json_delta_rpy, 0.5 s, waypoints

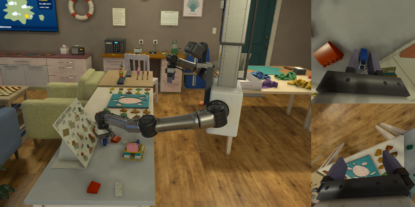R 420 -420 292, 0 0 -100, 0 100 0, 94. L 716 228 24, 0 0 -100, 68 73 0, 26. Base. Camera 65 1511 832, 22 -91 -36, -97 -25 2

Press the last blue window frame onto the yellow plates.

{"right": {"position": {"x": 0.1, "y": 0.1, "z": 0.0}}, "left": {"position": {"x": 0.7, "y": 0.0, "z": -2.0}, "rotation": {"roll": 0.0, "pitch": -0.1, "yaw": 0.0}, "grip": 0.00}}
